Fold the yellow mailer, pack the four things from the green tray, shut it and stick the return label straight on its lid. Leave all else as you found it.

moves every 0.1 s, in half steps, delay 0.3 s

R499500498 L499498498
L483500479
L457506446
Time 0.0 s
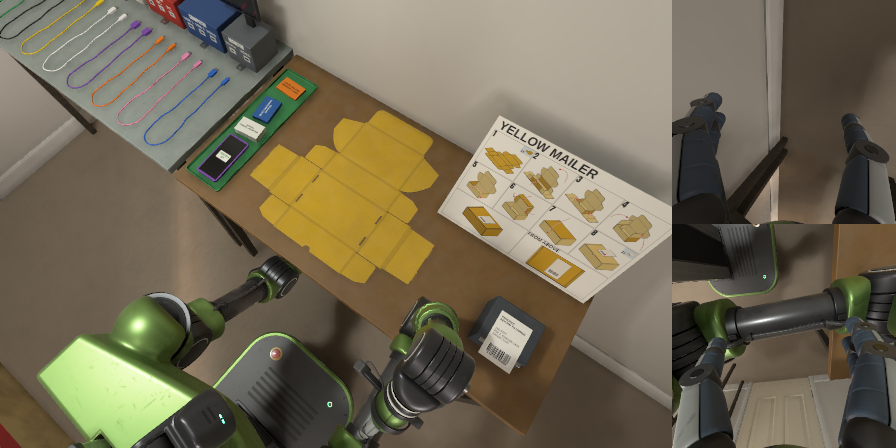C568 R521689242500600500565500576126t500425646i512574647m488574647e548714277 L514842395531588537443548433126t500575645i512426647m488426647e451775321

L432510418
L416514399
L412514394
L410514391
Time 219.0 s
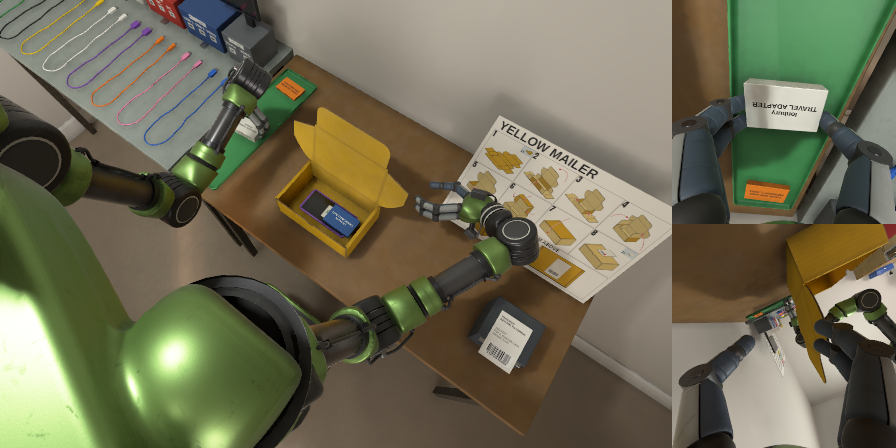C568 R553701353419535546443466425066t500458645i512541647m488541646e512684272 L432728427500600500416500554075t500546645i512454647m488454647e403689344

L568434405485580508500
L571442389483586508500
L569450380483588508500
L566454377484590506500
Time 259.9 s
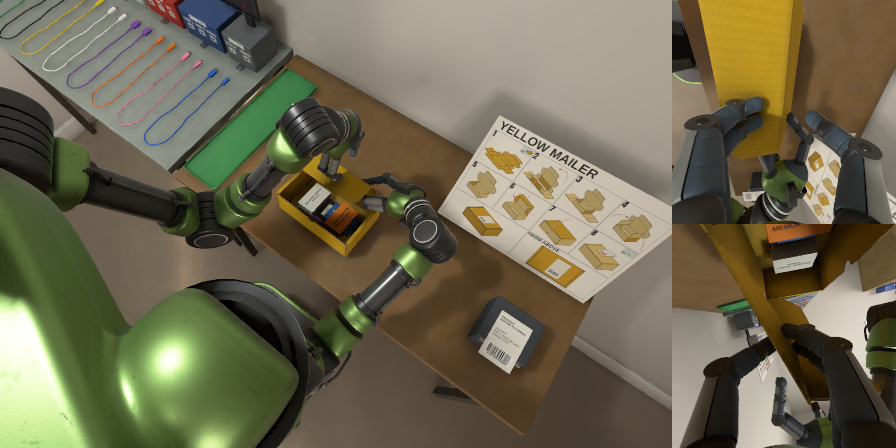C568 R513695356423537552440484422005t500488642i512505645m488515646e483693259 L502678362505600507563492577046t500532645i512470646m488469646e428684330

Li500494501m500495501
R501506504 L501506504
R502506507m500482492 L504506509
R506506510 L509504513i500494501
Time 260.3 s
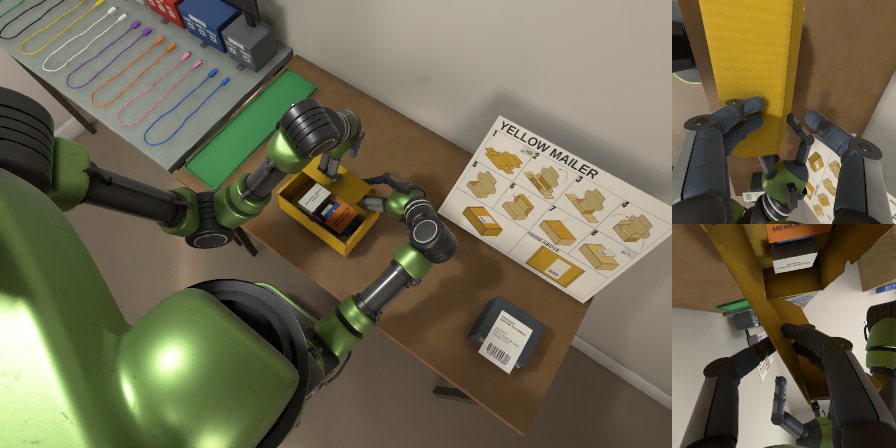C568 R513695356423537552440484422005t500488642i512505645m488515646e483693259 L502678362505600507563492577046t500532645i512469646m488469646e428684330

R506506510 L510504517
R507506510 L512504518
R506506510 L512504518m500497501
L508504515
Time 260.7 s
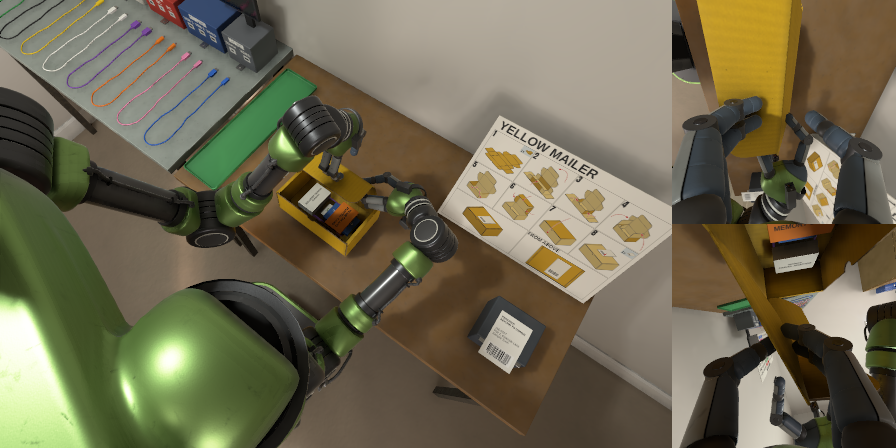C568 R513695357423537552440484422005t500488642i512505645m488515645e483693259 L503677363505600506563492578048t500532645i512468646m488467646e429683331

R502506507 L506506510m500499501
L502506507i500499501m500500501
Lm500502501
R499508502 Li500500501
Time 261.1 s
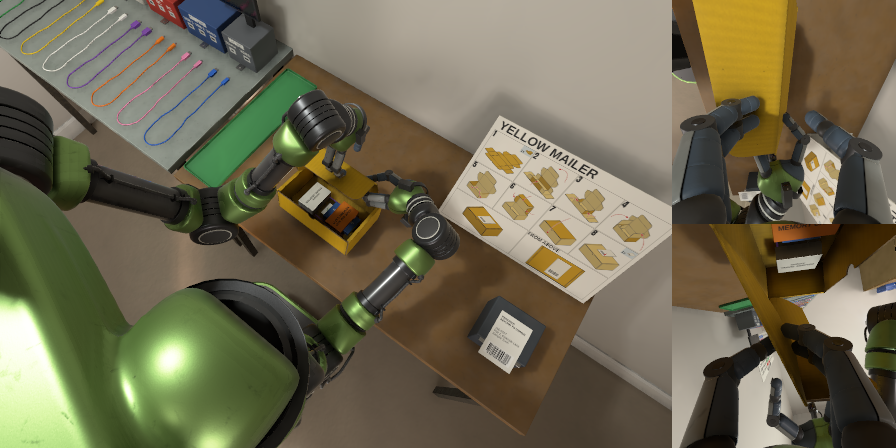C568 R514695358423537552440483422004t500488642i512505645m488514645e484693260 L505677365505600506563492578051t500532645i512465647m488465647e431683332

Li500501501m500503501
Li500501500m500503500
Li500501500m500503500
Rm500484494 Lt500497501i500505500m500506500
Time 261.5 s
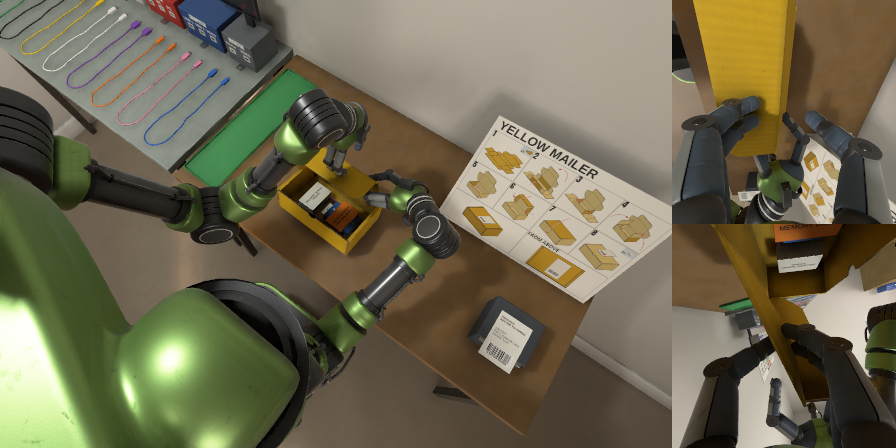C568 R515695358423537552440483422004t500488642i512505645m488514645e484693260 L505677365505600506563492578050t500532645i512466647m488465647e431682332

R498506499 L498502499500500500500t500498500i500503499m500503499
R497502497 L498496499498500501500t500492498i500508498m500507498
L499488502495500505500t500486496i500513497m500511497
R497500497 L505480505490500507500t500489497i500510498m500509498
L509474513487500511500t500506502i500496502m500496502
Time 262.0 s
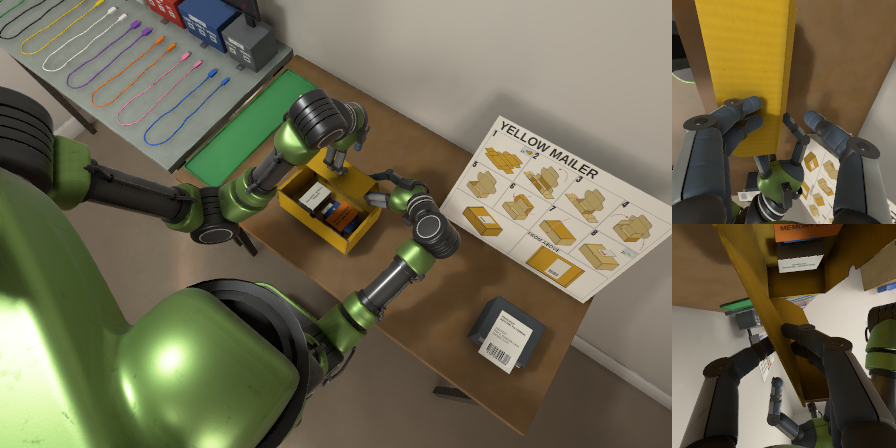C568 R515695359423537552440483422004t500488642i512505645m488514645e485693260 L505677365505600506563492578045t500531645i512468647m488470647e431682332

L512468518486500513500t500510503i500491503m500491503
R499504502m500487495 L515466521486500513500i500490503m500490503
R501504504 L518466524484500512500i500493502m500493501
R501504504 L521470529485500510500i500499500m500498500
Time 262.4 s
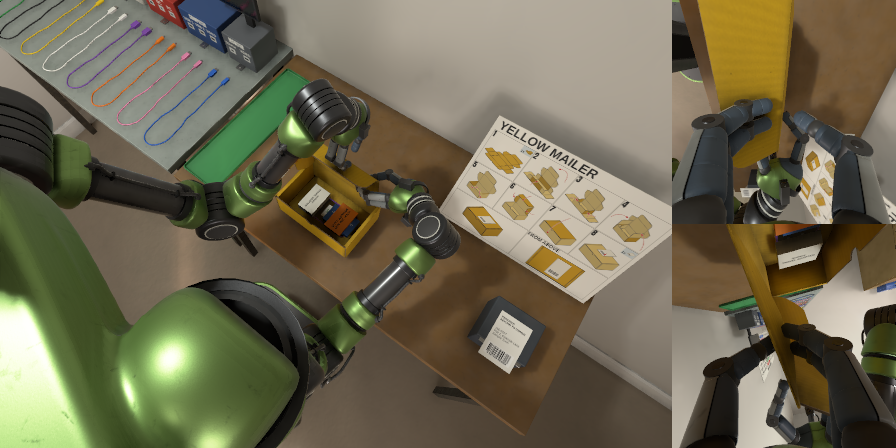C568 R514694358423537552440483422004t500488642i512505645m488512645e484693260 L505675366502600502563498578026t500521643i512478645m488479645e435680334

R501506504 L522474531487500511500i500502499m500501499
R501506504 L520482526490500507500m500502499
R501506504 L513488520
L507494510m500501500
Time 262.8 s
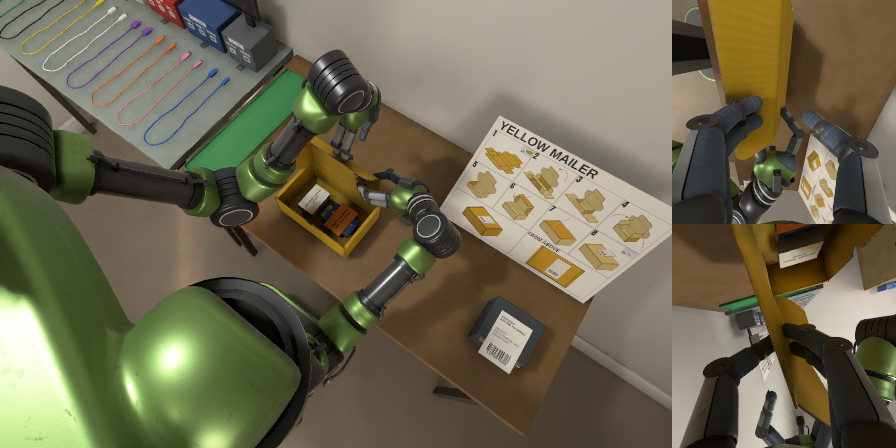C568 R515694359423537552440483422004t500488642i512505645m488512645e485693261 L509669370494600492562510577043t500529645i512469647m488469647e445672341

hold
hold
L498500501
hold
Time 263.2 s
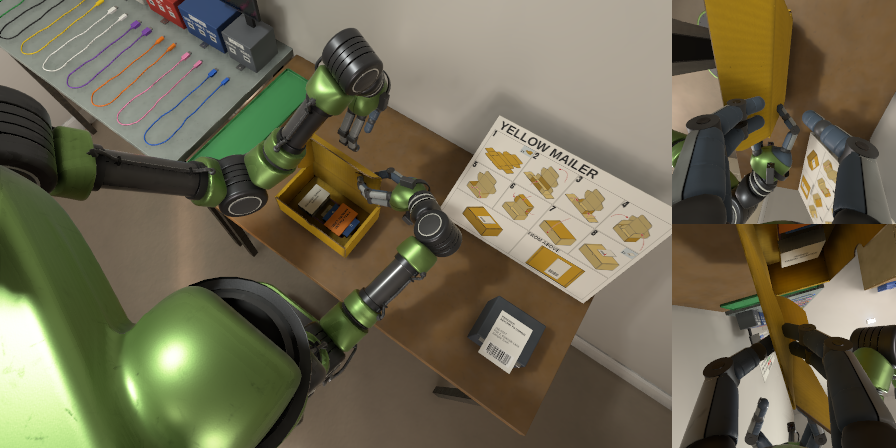C568 R515694359423537552440483422004t500488642i512505645m488511645e485692261 L511667373491599489562514577041t500529645i512471647m488471646e447669343

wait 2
R499506502 L483506485502500499500
R501508502 L471514471
Ri500484492m500489496 L463528461505500497500
L465540461505500495500
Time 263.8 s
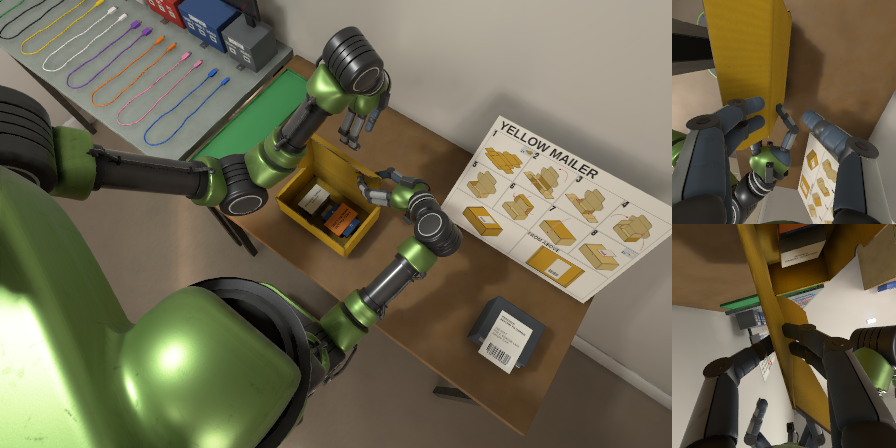C568 R515694359423537552440483422004t500488642i512505645m488511645e485692261 L511667373491599489562514577041t500529645i512471646m488471647e447670343

L473552470
L481556478503500497500
L489546488503500497500
R499506502 L493530494502500499500
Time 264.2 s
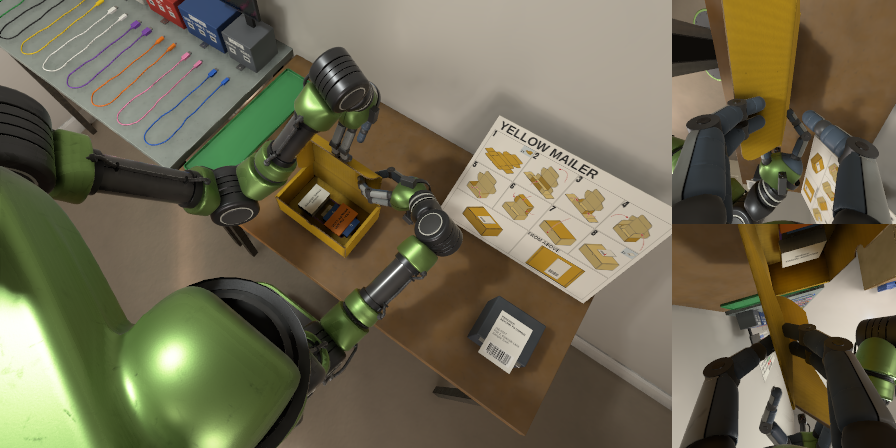C568 R515694359423537552440483422004t500488642i512505645m488511645e486692261 L506672368493599492562511577041t500529645i512472646m488472646e442674339

R499506502 Li500500501
hold
hold
Lm500499501
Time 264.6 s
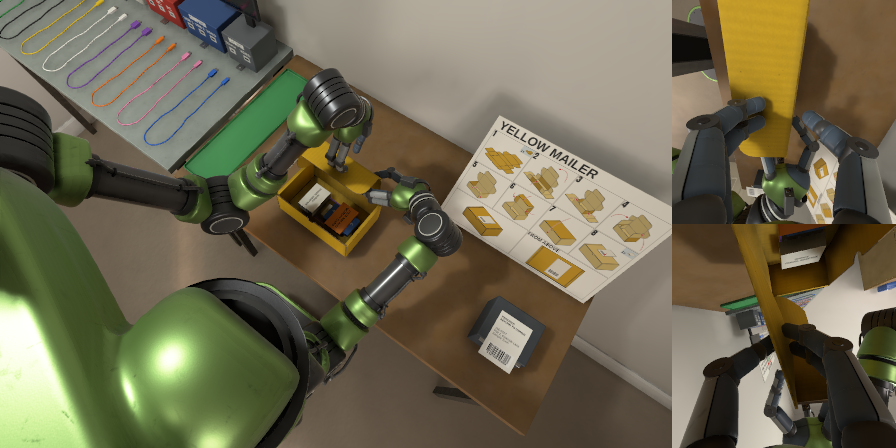C568 R515694359423537552440483422004t500488642i512505645m488512645e486692261 L505678366494600493563509578040t500529645i512472646m488472646e436679336

Rt500511495i500488495m500491497 Li500499501
R498502499t500504498i500496498m500497499
R498500499t500499500i500501500m500501500
Rt500498500i500502500m500502500
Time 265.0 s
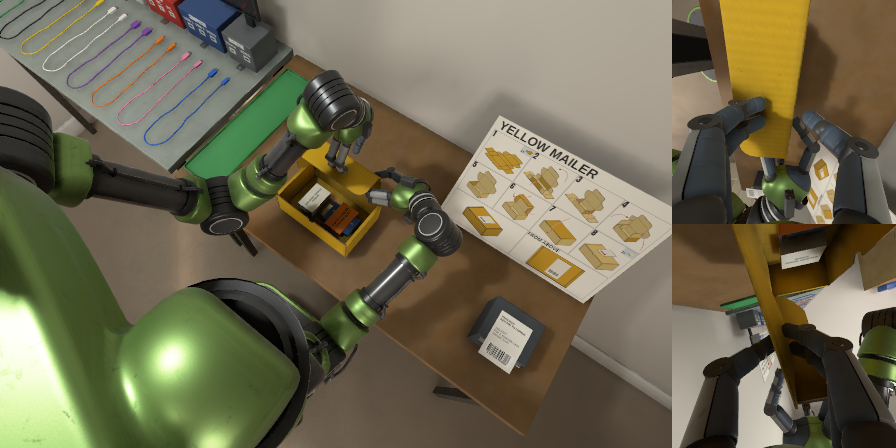C568 R515694359423537552440483422004t500488642i512505645m488512645e486692261 L505678366494600493562509578040t500529645i512472647m488472646e436679336

R498500499t500497500i500503500m500503500 Lm500499500
R499500498t500496500i500503499m500503499
R497500495t500486502i500516500m500513500
R498500491t500483503i500526500m500519501 Li500501500
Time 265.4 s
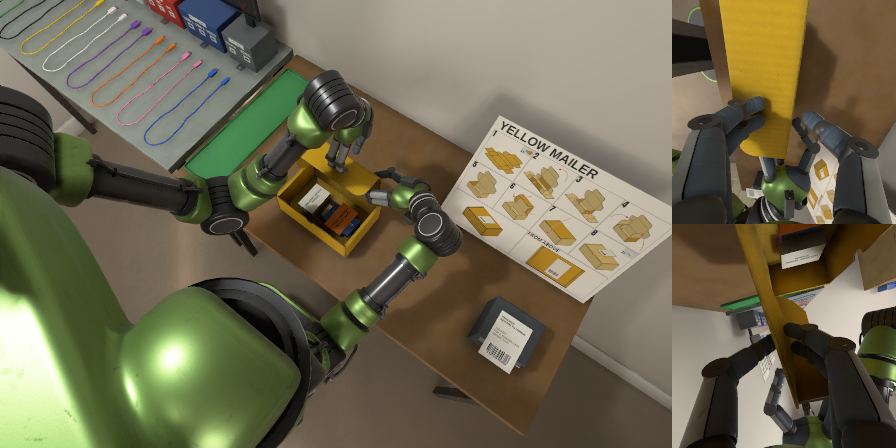C568 R516694359423537552439483422009t500486642i512508646m488515646e485692261 L505678366494600493563509578041t500529645i512471647m488471647e436679336

R498498485t500488502m500519500
R500498479t500494501i500510500m500514500 Lm500501500
R503498474m500508500 Li500502499
R508498471
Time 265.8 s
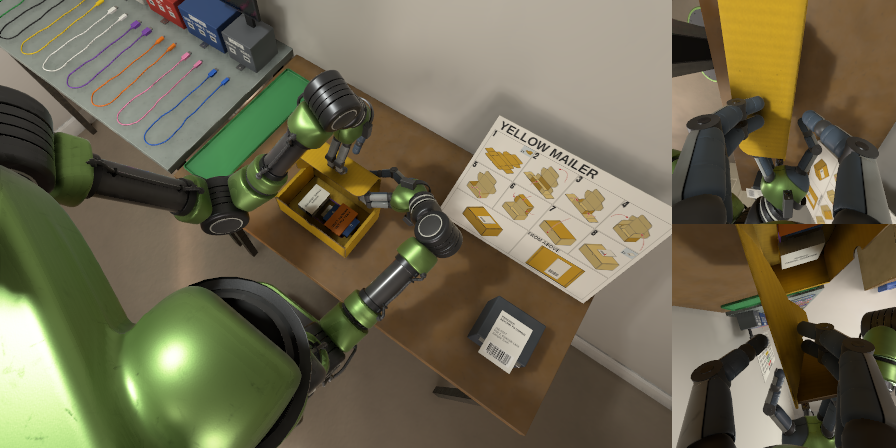C568 R516694358423537552439483422040t500471645i512527646m488530646e485693261 L505678366494600493562509578042t500529645i512470647m488470647e436679336

R515500469t500499500m500500501 L496504499i500503499m500502499
R529500463m500494500 L485512487503500497500i500501500
R546500455499502504500m500492500 L470522473508500494500
R570500443492516514500i500499501m500493500 L458534465510500493500m500503500
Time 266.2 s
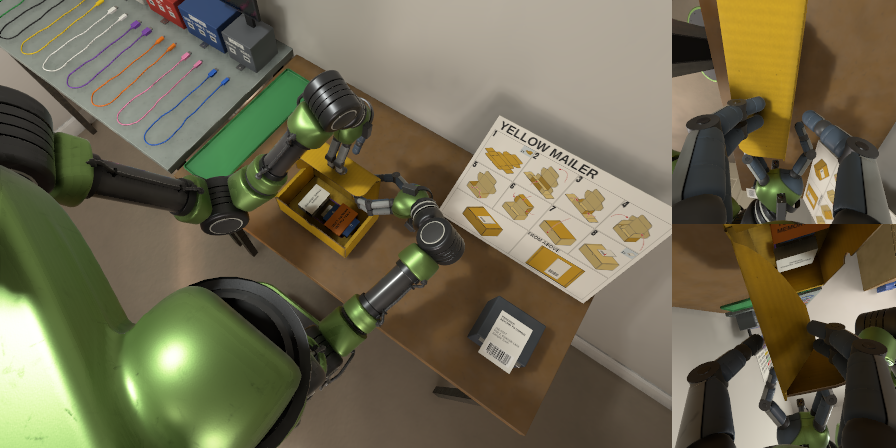C568 R517694354423537552439483422052t500468645i512533646m488540646e484693259 L505678365494600493563509577042t500529645i512471646m488470647e436679336

R590502432486530527500 L453542462513500491500
R603502423481544536500 L450548465513500491500i500500501
R608502418479550544500 L451552467513500489500m500502501
R607502414479552546500 L452556470513500489500i500501501
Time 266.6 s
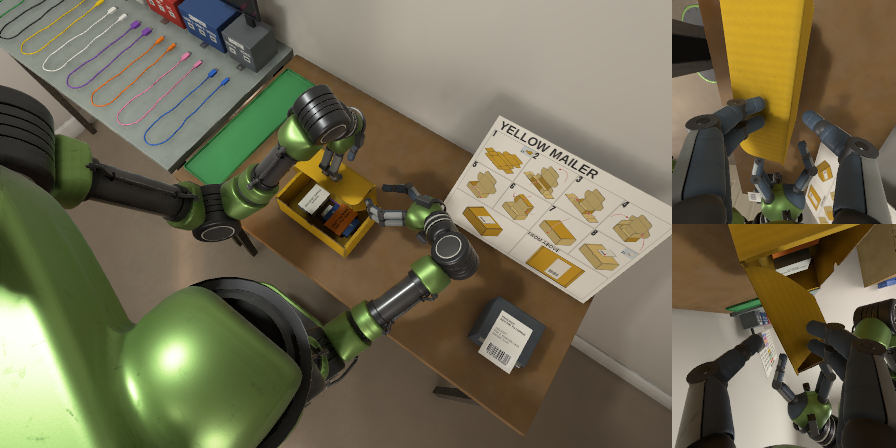C568 R525694347424535555437479425048t500467645i512532647m488533646e485693259 L501681362497600496563505578041t500529645i512471646m488471646e431682333

R608500412480554548500 L452558470514500487500
R605500407482554549500 L455558469518500486500
R604498405486556550500 L459556470521500485500i500501500
R602498404488558549500 L469542477516502488500
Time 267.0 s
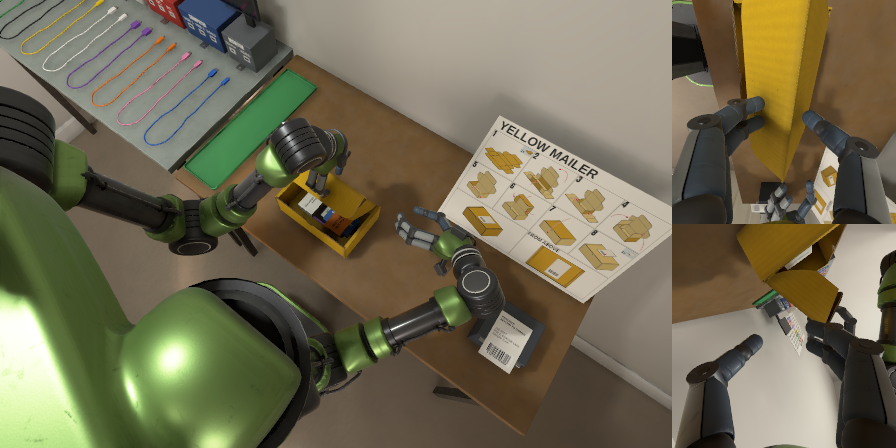C568 R544695332435523573427453451048t500467645i512532647m488532646e488692257 L493690356503600504563495578041t500530645i512471647m488471647e414690326

R600496406490558549500 L480526488510502493500i500502499
R600496406493558548500 Lt500498500m500503499
R598496405495560546500 Lt500497500i500503499
R598498403500560546500 Lt500498500m500504499
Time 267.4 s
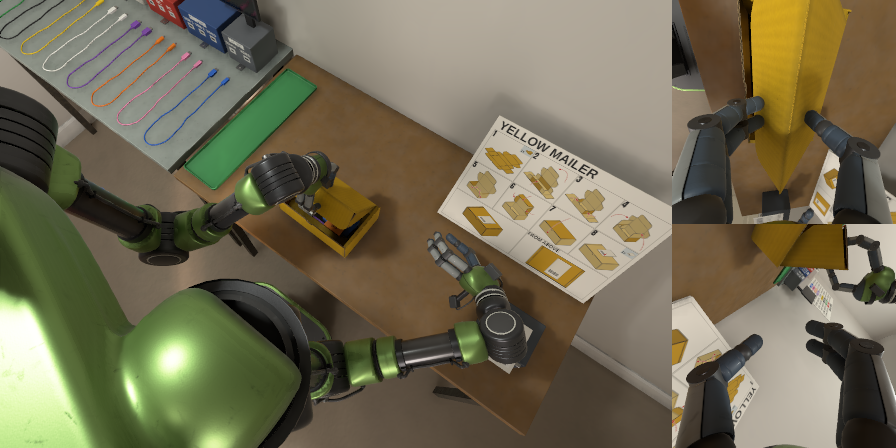C568 R559694319453515587431433474048t500467645i512532647m488532646e489692255 L488696352510599512562484577044t500532645i512470647m488471647e402692322

R594498402502560544500 Lt500496499i500505499m500506499
R594498402504560543500 Lt500494499i500506499m500507499
R592500401505560541500
R592502401508562540500 Lt500495499
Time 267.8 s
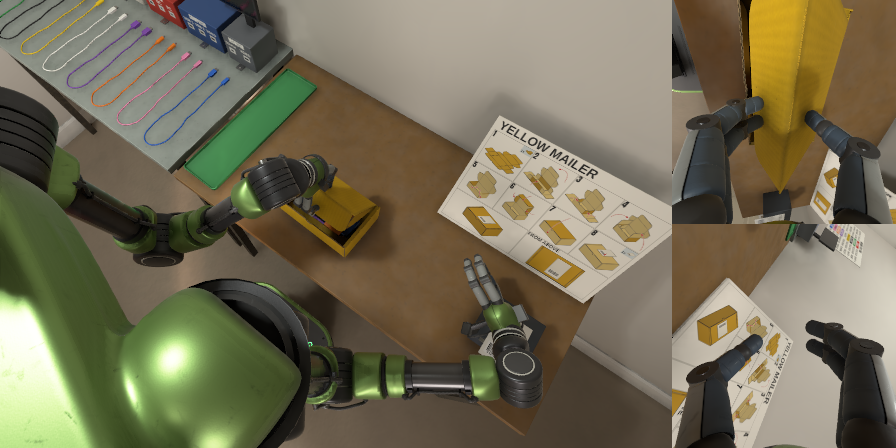C568 R576694304480507598446416495048t500467645i512532647m488532646e492692253 L488697352511598514562482576044t500531645i512470647m488470647e399693322

R592506401510562538500
R592510401512564537500
R592516403516564538500 Li500504499m500505499
R589528407520566539500 Lt500496500
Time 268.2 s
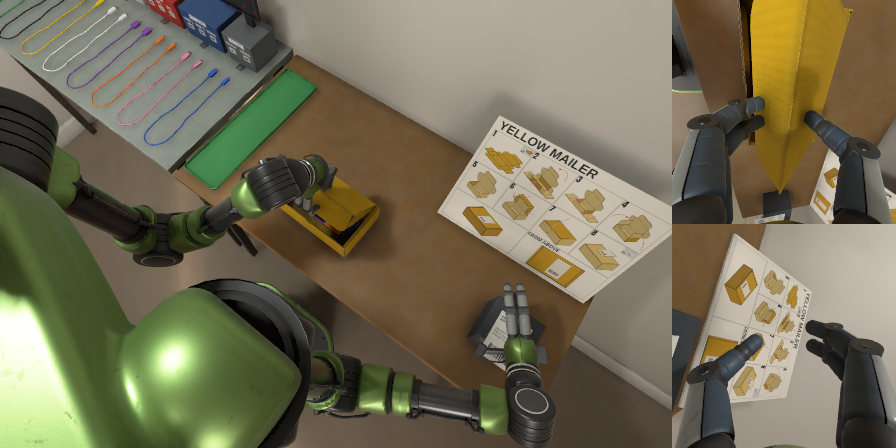C568 R594694287516503599470405507048t500467645i512532647m488532646e496691249 L488697352511598514562482576042t500531645i512471647m488471647e399693322

R584536416523564538500
R558530442517548528500
R532516468 Li500503500m500504499
Lt500497500
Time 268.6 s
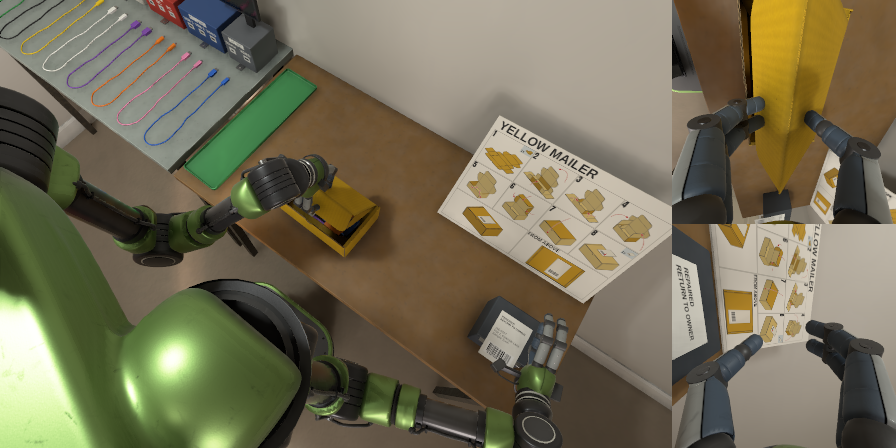C568 R607697273545500589490401505048t500467645i512532647m488532646e497691247 L488697352511598514562482576042t500531645i512471647m488471647e399693321

hold
Li500503499
Lt500498499i500502499m500503499
hold
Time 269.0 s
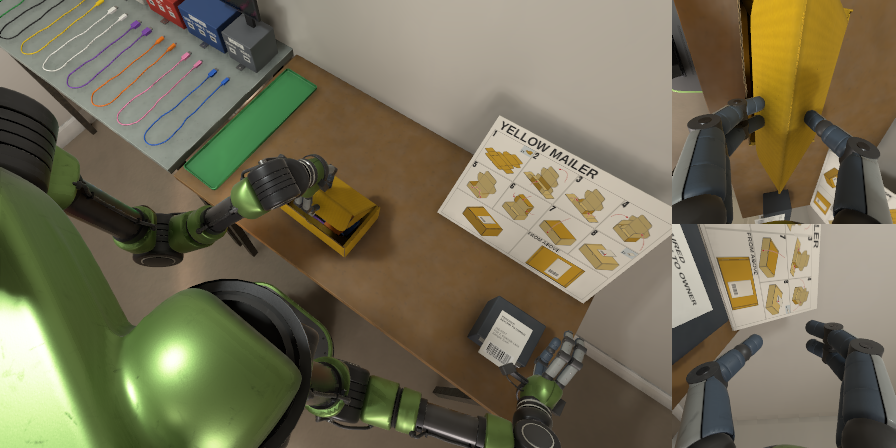C568 R614700267559500581500400500048t500467645i512532647m488532646e498690246 L488697352511598514562482576042t500531645i512471647m488471647e399693321

R498498499500500500500
Lt500496499i500504499m500505499
Rt500505500i500494500m500495500 L492510498505500495500t500495499
L488522490516500486500
Rt500505500i500494500m500495500 L482534484527502479500
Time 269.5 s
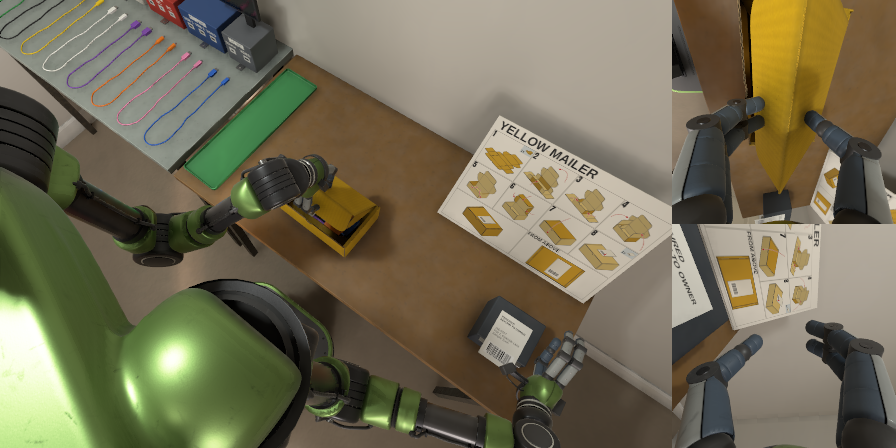C568 R614700267559500581500400500048t500467645i512532647m488532646e498690246 L488697352511598514562482576043t500531645i512471646m488471647e399693321

Rt500505500i500495500m500495500 L478542481532502474500t500496500i500504499
Rt500504500m500495500 L478546481535502472500m500505499
Ri500497500m500498500 L480550482535500471500
Rt500506498i500494498m500495499 L485542485530500475500
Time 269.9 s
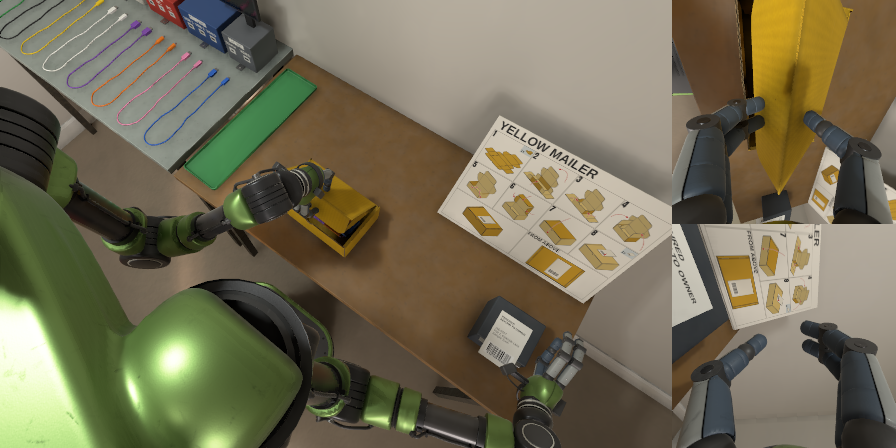C568 R614700267559500581500400500037t500473645i512526647m488527646e498690246 L487700350518596522561471574041t500530644i512471646m488471647e392693320

Rt500502500i500498500m500499500 L490530491
Rt500499500i500501500 L495516496510502493500
Rt500498501
Lt500495499
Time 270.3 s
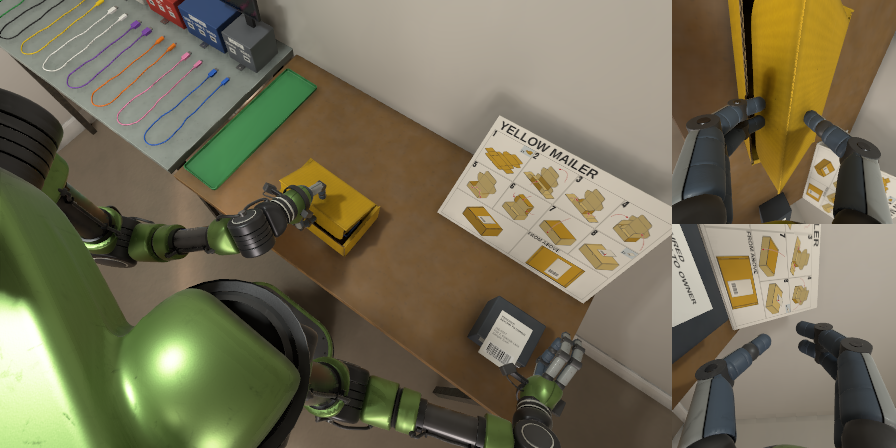C568 R614700267559500581500400500026t500478644i512520646m488522646e498690246 L484707348532587539555450567041t500530645i512472646m488472647e375692321

hold
hold
hold
hold
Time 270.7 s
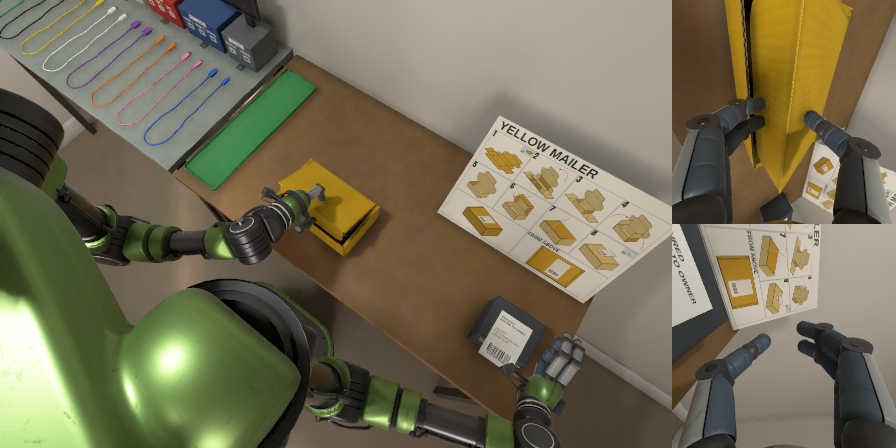C568 R614700267559500581500400500029t500477645i512522647m488522646e498690246 L484708348534585541555447565041t500530645i512472646m488472646e372692322

R495496503
hold
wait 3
L492496498481498515500t500498500i500502500m500502500
L487492494463500529500t500501500i500501500m500501500
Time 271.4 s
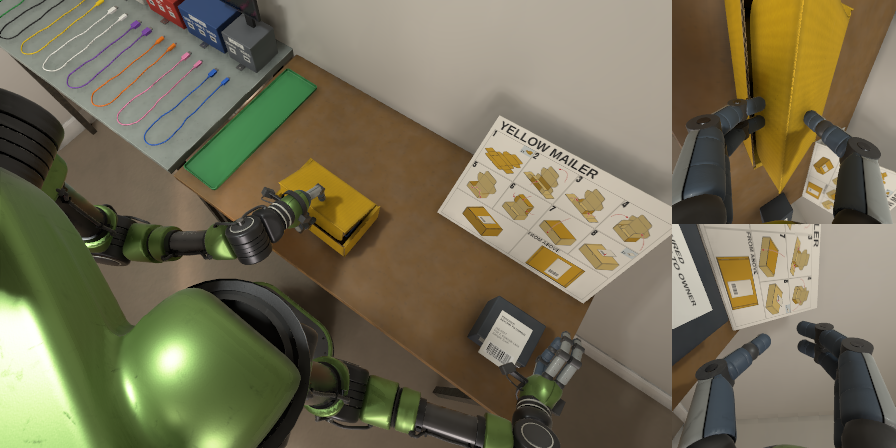C568 R614700267559500581500400500029t500477645i512522647m488522646e498690246 L484708348534585541555447565041t500530645i512472646m488472646e372692322

L486496492460500530500t500501500i500498500m500498500
L488504490468502524500t500500499
L488514490478502519500t500499500
L490516491479502517500
